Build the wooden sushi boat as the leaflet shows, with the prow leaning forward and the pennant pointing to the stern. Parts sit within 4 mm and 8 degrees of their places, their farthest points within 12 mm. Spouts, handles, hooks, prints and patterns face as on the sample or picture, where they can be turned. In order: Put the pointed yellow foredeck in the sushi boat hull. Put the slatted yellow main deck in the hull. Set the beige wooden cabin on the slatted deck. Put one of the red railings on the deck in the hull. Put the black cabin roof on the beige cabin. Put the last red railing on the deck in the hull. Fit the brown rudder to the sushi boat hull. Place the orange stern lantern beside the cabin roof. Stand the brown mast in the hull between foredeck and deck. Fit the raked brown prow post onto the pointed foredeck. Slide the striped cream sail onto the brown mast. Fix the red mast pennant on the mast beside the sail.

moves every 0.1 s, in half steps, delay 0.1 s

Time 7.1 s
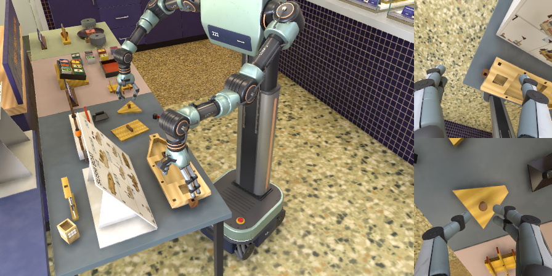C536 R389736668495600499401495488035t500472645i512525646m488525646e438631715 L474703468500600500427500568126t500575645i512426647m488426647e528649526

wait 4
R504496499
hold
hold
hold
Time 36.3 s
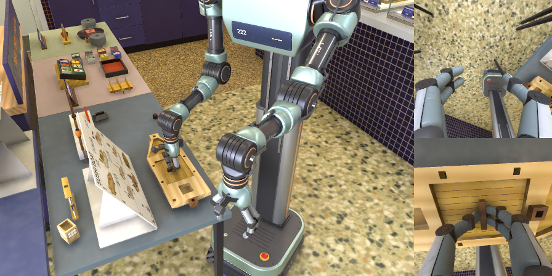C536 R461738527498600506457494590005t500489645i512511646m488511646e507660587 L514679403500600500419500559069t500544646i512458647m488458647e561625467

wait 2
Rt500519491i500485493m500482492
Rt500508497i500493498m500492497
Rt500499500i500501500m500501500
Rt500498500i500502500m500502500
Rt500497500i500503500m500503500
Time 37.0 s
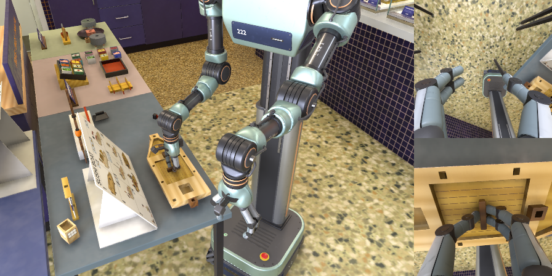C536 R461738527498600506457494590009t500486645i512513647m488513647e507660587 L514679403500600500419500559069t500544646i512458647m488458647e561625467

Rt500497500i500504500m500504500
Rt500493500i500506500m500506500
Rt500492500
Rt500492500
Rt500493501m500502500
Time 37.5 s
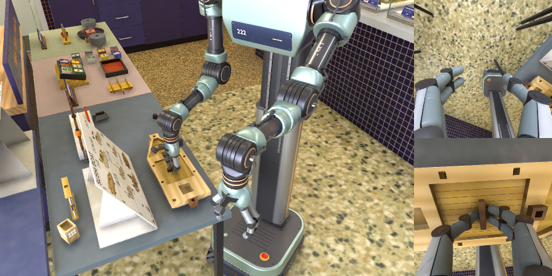C536 R461738527498600506457494590020t500481645i512518647m488518647e507660587 L514679403500600500419500559069t500544646i512458647m488458647e561625467

hold
hold
R502492502 L508494501t500502500i500497500m500497500
R502480502 L518488499
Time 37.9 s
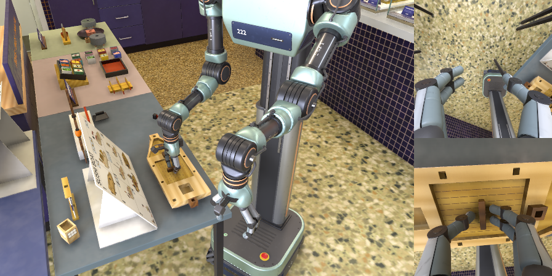C536 R461738527498600506457494590026t500476645i512519647m488520647e507660587 L515678402500600500419500559070t500544646i512457647m488457647e561625467

R500466502t500501500 L534480498
R502458502500496500500t500503500 L548472495
R502456502498482500500 L564464492
R502458502498466498500t500504500i500499500m500498500 L572458491
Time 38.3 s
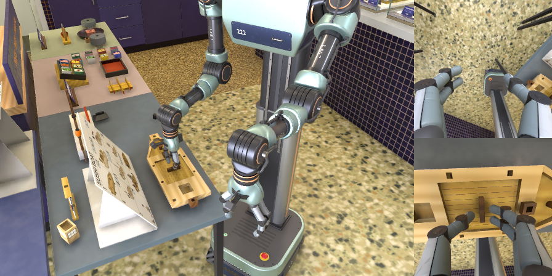C536 R461730527497600505452494588024t500478646i512519647m488520647e509660588 L523673401500600500419500559074t500546646i512455647m488455647e567629466

R500462502498452498500t500502499i500498499m500497499 L570464491
R500466502498444498500t500506498i500494499m500494499 L558474493
R500476502498446498500t500502500i500499500m500499500 L540490497
R500484502498454498500t500504499i500497499m500497499 L522500498500500500500
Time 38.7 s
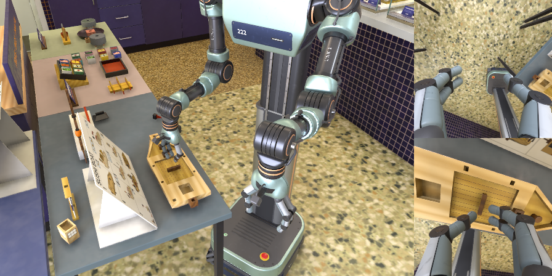C536 R461723527497600502424496565016t500482644i512516646m488516646e510660590 L535668399500600500419500559074t500546646i512455647m488455647e575632464

R498488502498454498500t500499501i500502501m500502501 L510502500
R498492502499448496500
R500502502499440496500t500498501 L501498504
R500510502499438496500
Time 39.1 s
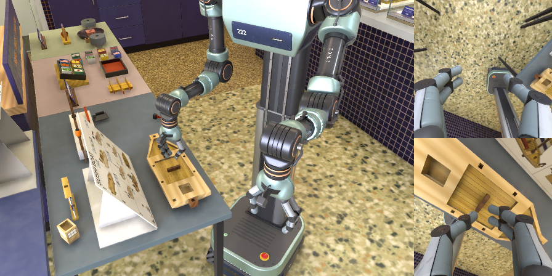C536 R461722527499600501406499533018t500482645i512517647m488517647e509660591 L537669399500600500419500559074t500546646i512455647m488455647e576632464

R500514502500452498500m500501500
R500512502498468498500
hold
R500502502500496500500
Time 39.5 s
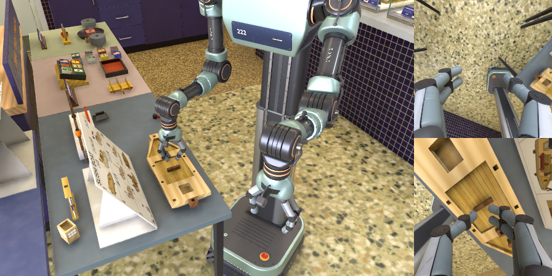C536 R461725527500600500400500508019t500481645i512517647m488518647e508660592 L537669399500600500419500559074t500546646i512455647m488455647e576632464

hold
hold
B500499499
B504494491
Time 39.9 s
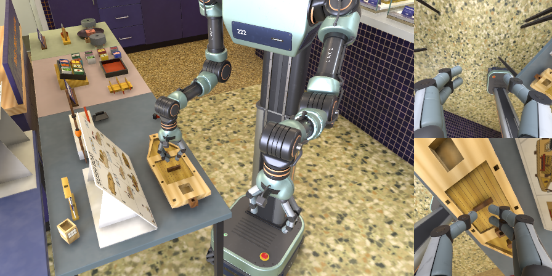C536 R461725527500600500400500508019t500481645i512517647m488518647e508660591 L536669399500600500419500559074t500546646i512455647m488455647e576632464

B512485476
B520473459
R489504504 B527463445
B531455435
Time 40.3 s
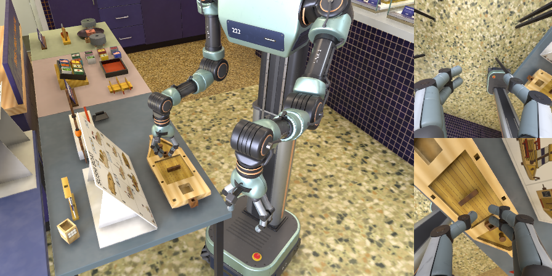C536 R446724538499600500402499519019t500481645i512517647m488518647e498660597 L508669402499600500426499567074t500546646i512455647m488455647e553632464

B533452430
B533451429
B530457436
B526463444
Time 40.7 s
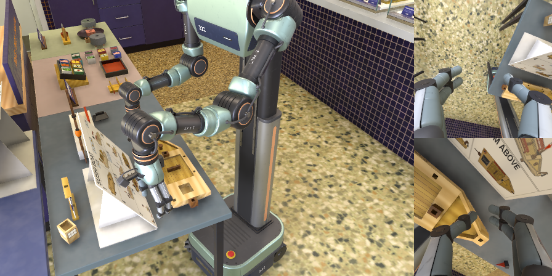C536 R416725564501600500407500538019t500481645i512517647m488518647e481660611 L449669419500600500441500580074t500546646i512455647m488455647e509632469

B519473458
B511484474
B505494487
B507499487
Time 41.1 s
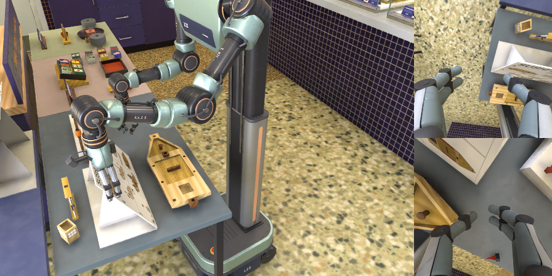C536 R407725577500600500411501546019t500481645i512517647m488518647e476660618 L427669430501600500448501585074t500546646i512455647m488455647e490633474

L509498494 B515499473
B524496456
B532494442
B537492433
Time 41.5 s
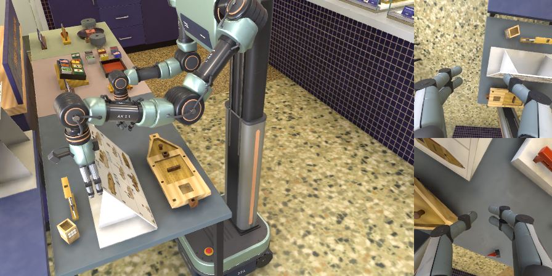C536 R401724585499600500417499555019t500481645i512517647m488518647e472660619 L406668436499600500458499591074t500546646i512455647m488455647e471632475

B540491428
B538492430
B533493438
B528494447
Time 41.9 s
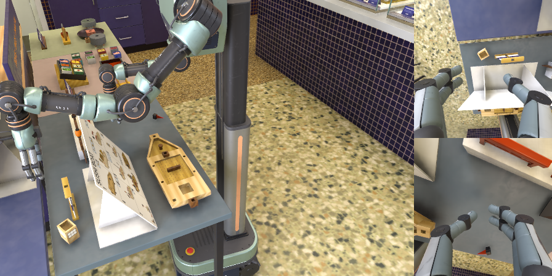C536 R388725604500600500429500571019t500481645i512517647m488518647e466660623 L362669457500600500477500597074t500546646i512455647m488455647e436632481

B520496462
B510499479
hold
hold
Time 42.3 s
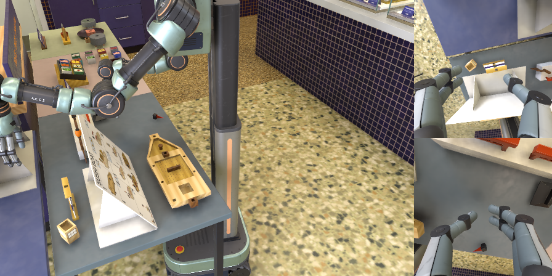C536 R386725612500600500435500576019t500481645i512517647m488518647e465660624 L349669467500600500484500599074t500546646i512455647m488455647e424632486

hold
hold
hold
hold
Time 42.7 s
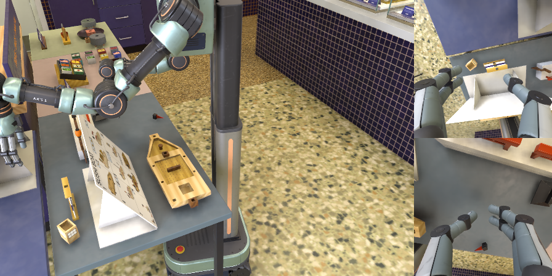C536 R386725611500600500435500576019t500481645i512517647m488518647e465660624 L350668466500600500484500599074t500546646i512455647m488455647e424632485

hold
hold
hold
L509502496
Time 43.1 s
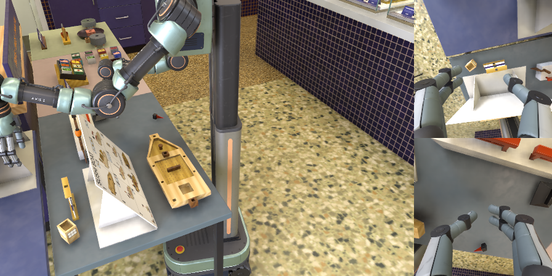C536 R386725611500600500435500576019t500481645i512517647m488518647e465660624 L350669467500600500484500599074t500546646i512455647m488455647e424632485

L515512493500498500500
L526528485500494500500
L538540475500490500500
R500498500 L553556466498488500500
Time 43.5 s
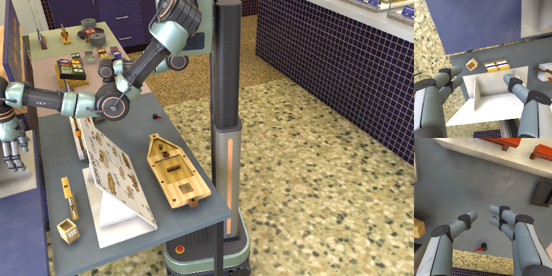C536 R386725611500600500435500576019t500481645i512517647m488518647e465660624 L354674464500600500480500598074t500546646i512455647m488455647e429636483

L562564460498488500500
L567572457500488500500
L567572457500488500500
L564574460500488500500
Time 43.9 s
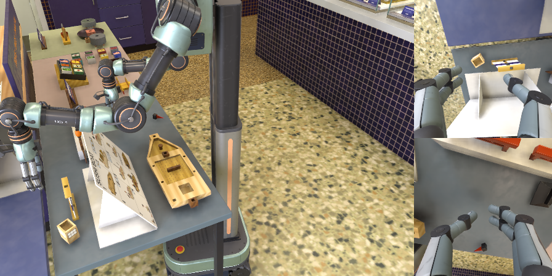C536 R386725611500600500435500576019t500481645i512517647m488518647e464660624 L367689455500600499471501596074t500546646i512455647m488455647e443643476

L560572462498488500500
L549564468498488500500
L540556474498488500500
L524538485500490500500
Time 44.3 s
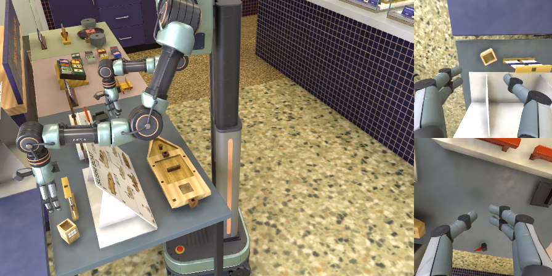C536 R386725611500600500435500576019t500481645i512517647m488518647e464660624 L377703447500600499463501593074t500546646i512455647m488455647e453646472

L513522494500492500500
L506508501
hold
hold
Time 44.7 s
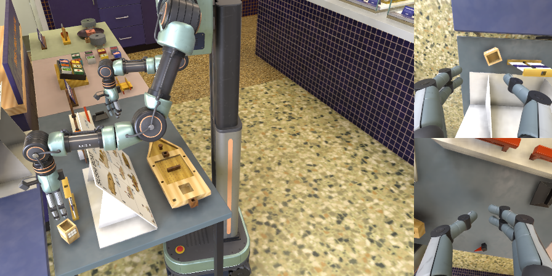C536 R386725611500600500435500576019t500481645i512517647m488518647e464660624 L379706447500600499460501592074t500546646i512455647m488455647e455647472

L500498502
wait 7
L499506506500496500500
L496518511500492500500
L491536516500484500500
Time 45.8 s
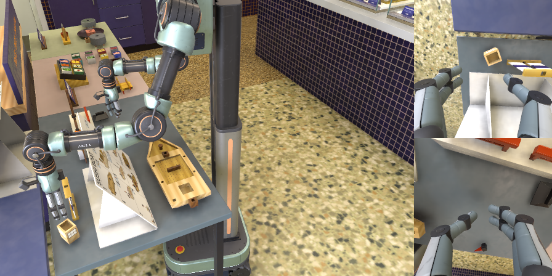C536 R386725611500600500435500576019t500481645i512517647m488518647e464660624 L378707447501600499458501591074t500546646i512455647m488455647e454647473

L487550519498478500500
L484560523498470500500
L484562523500466500500
L490554520500464500500
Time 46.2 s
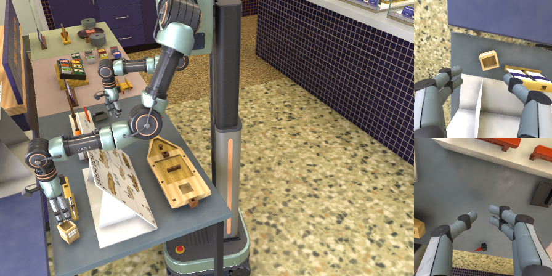C536 R386725611500600500435500576019t500481645i512517647m488518647e464660624 L375719451501600499443502582074t500546646i512455647m488455647e448647479

L492544514500464502500
L498530509498470502500
L499516504498478500500
L502506502500488500500
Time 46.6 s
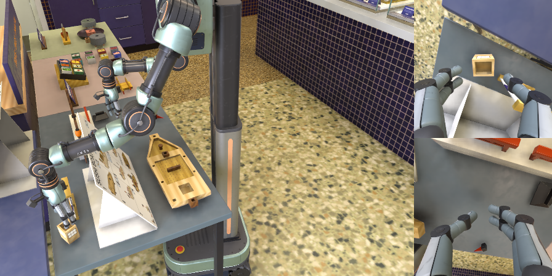C536 R386725611500600500435500576019t500481645i512517647m488518647e464660624 L374727454501600499426502567074t500546646i512455647m488455647e444646481

hold
hold
hold
L502498502
hold
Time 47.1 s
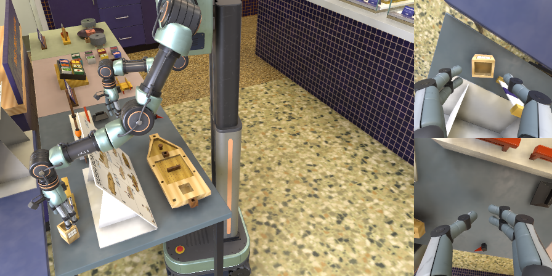C536 R386725611500600500435500576019t500481645i512517647m488518647e464660624 L374728453501600499423501564074t500546646i512455647m488455647e444646481

L502504502
L502512500
L500524500
L500534500
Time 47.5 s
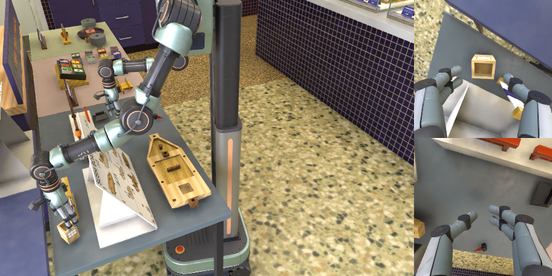C536 R386725611500600500435500576019t500481645i512517647m488518647e464660624 L374731453501600499423502564074t500546646i512455647m488455647e443645481

L500536502
L502532502t500497500i500503500m500503500
L503524504t500495500i500504500m500504500
L502516502t500497500i500503500m500503500
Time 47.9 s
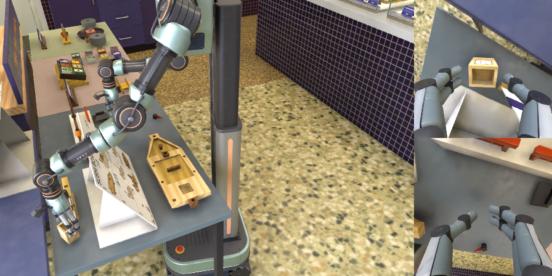C536 R386725611500600500435500576019t500481645i512517647m488518647e464660624 L373738453501600499423501564070t500544646i512457647m488457647e438642482

L502506502t500494500i500505500m500505500
Lt500501500i500501500m500501500
hold
Lt500496500i500504500m500504500
Lt500488500i500512500m500512500
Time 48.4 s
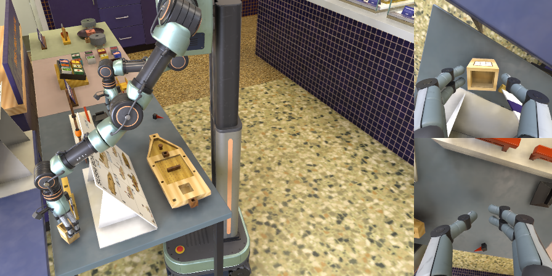C536 R386725611500600500435500576019t500481645i512517647m488518647e464660624 L373739453501600499423501564066t500542646i512459647m488459647e436641482

hold
Lt500498500i500502500m500502500
Lt500491497i500507498m500507498
Lt500481494i500514496m500514496
Lt500474492i500519495m500519495
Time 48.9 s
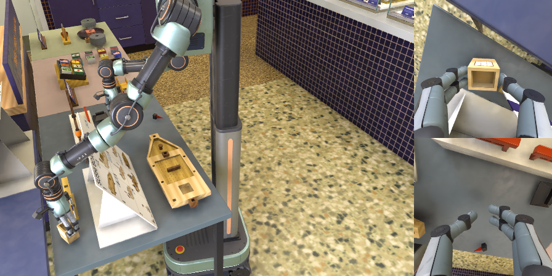C536 R386725611500600500435500576019t500481645i512517647m488518647e464660624 L373739453501600499423501564048t500533645i512468646m488468646e436641482

Lt500476493
Lt500475492i500520495m500520495
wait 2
L502488502
L504476499
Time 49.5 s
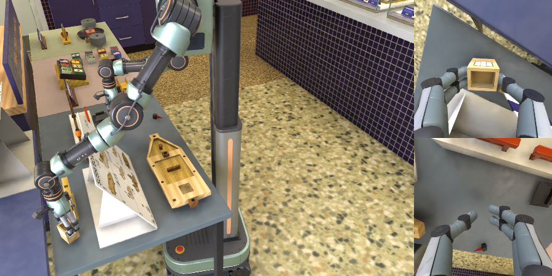C536 R386725611500600500435500576019t500481645i512517647m488518647e464660624 L373739453501600499423502564046t500531645i512469646m488469646e437642482

L512464490
L526456477500502500500
L543458457500506500500
L558466442500508500500
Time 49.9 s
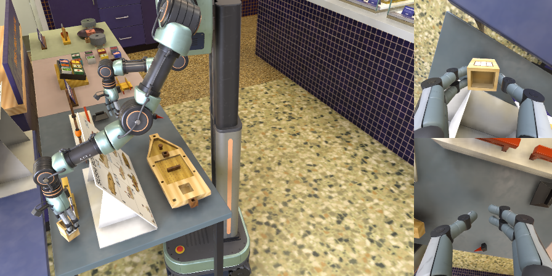C536 R386725611500600500435500576019t500481645i512517647m488518647e464660624 L378731448501600499425502566045t500531645i512469646m488469646e447646478

L570476430500508500500
L576480425500508500500
L580484426500508500500
L583486434500508500500
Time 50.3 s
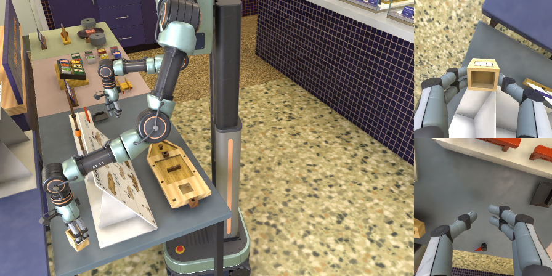C536 R386725611500600500435500576019t500481645i512517647m488518647e464660624 L393727433501600499429502570045t500531645i512469646m488469646e461646467

L590486447500508500500
L599484461500508500500
L603482485500508500500
L606482503500508500500
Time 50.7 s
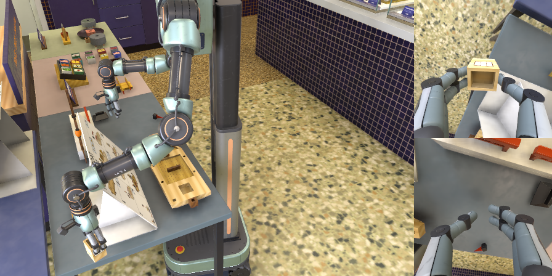C536 R386725611500600500435500576019t500481645i512517647m488518647e464660624 L412725424501600499433502574045t500531645i512469646m488469646e481642458

L611482516500508500500
L608482525500508500500
L606480533500508500500
L603482540500510500500
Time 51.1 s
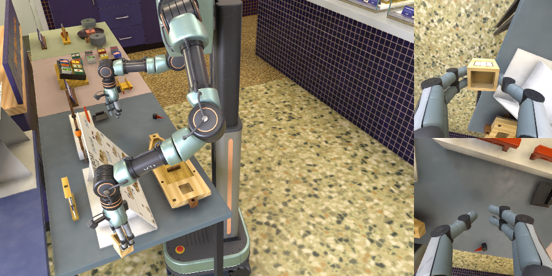C536 R386725611500600500435500576019t500481645i512517647m488518647e464660624 L435721428500600498437502578045t500531645i512469646m488469646e503627448

L592484556500510498500
L583486572502508498500
L569486587502508500500
L558488595502508500500
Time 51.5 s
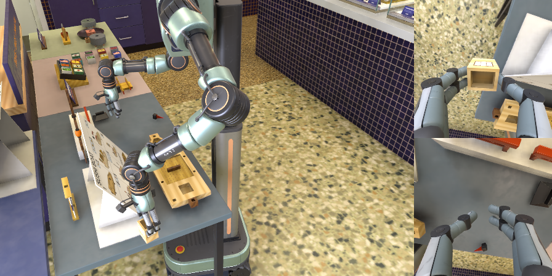C536 R386725611500600500435500576019t500481645i512517647m488518647e464660624 L451719442501600498443502582045t500531645i512469646m488469646e511608440

L549490601502508500500
L545492601500508500500
L546492603500508500500
L544492604500508500500
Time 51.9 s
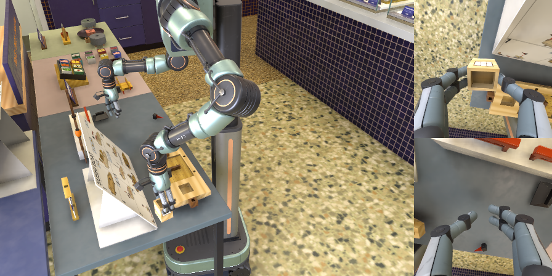C536 R386725611500600500435500576019t500481645i512517647m488518647e464660624 L461717463500600498448502585045t500531645i512469646m488469646e520609445

L541494602500508500500
L542496606500508498500
L539500601500508500500
L536506595502508500500
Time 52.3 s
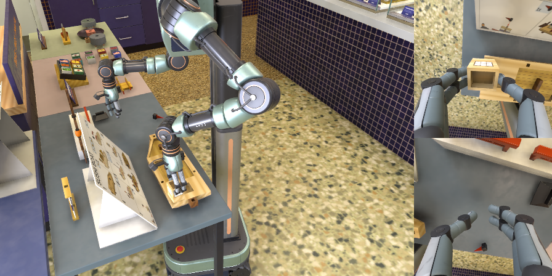C536 R386725611500600500435500576019t500481645i512517647m488518647e464660624 L470717484500600498453502588045t500531645i512469646m488469646e538622471

L531516580502508500500
L524524561500506500500
L516526540500504500500
L508518523
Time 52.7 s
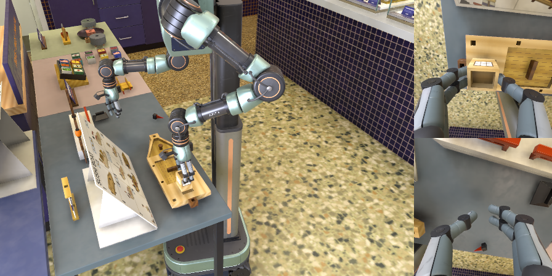C536 R386725611500600500435500576019t500481645i512517647m488518647e464660624 L475721497500600498457502590045t500531645i512469646m488469646e545627499

L504510509
hold
hold
L500498502
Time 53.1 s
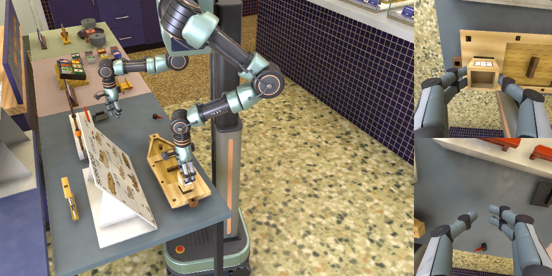C536 R386725611500600500435500576019t500481645i512517647m488518647e464660624 L475723498500600498457502590045t500531645i512469646m488469646e545627502

hold
hold
L500502500
L498506498
